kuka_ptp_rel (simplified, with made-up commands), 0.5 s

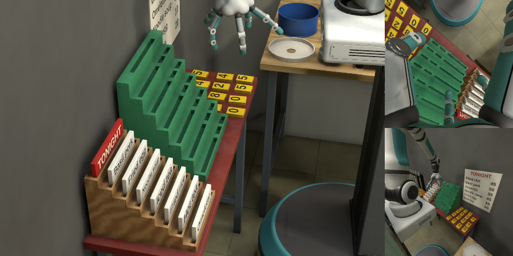R joints -26 7 125 -1 55 -44, 400 164 360, -10 -6 -99, 33 94 -9, 128, tips 0 -73 147, 113 -36 129, 42 57 147, -42 57 147, -113 -36 129. Torso joints 780. Base. Camera 287 1773 1191, 12 -81 -58, -99 -14 -1

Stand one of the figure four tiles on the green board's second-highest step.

PTP_REL {A1 13.89, A2 10.04, A3 1.37, A4 -2.53, A5 -6.57, A6 6.25}
GRIP(104.3)
SET_thumb({thumb_x 0.0, thumb_y 12.3, thumb_z 0.1})
SET_middle({middle_x -5.1, middle_y -5.9, middle_z -0.1})
SET_ring({ring_x 5.1, ring_y -5.9, ring_z -0.1})
